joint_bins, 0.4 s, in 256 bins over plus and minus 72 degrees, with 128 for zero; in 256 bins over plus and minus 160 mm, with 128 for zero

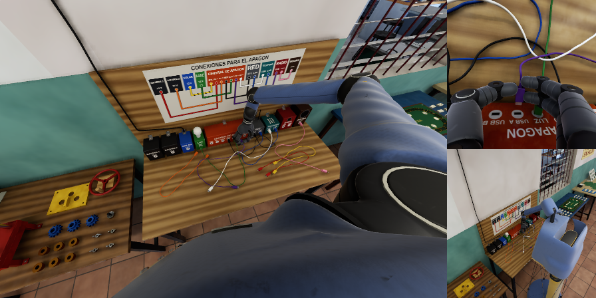R joints 72 53 -99 91 -66 0 36, 703 -380 38, -10 16 -98, 0 99 16, 6, tips 0 -18 158, 15 8 160, -15 14 160. Torso joints 878. Base. Head -20 54. Camera 126 -33 884, 55 -20 -81, -34 -94 0

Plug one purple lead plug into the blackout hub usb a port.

128 127 128 128 127 127 128 0 128 128 128 128 128 128 128 128 128 128 128 128 128 128 128
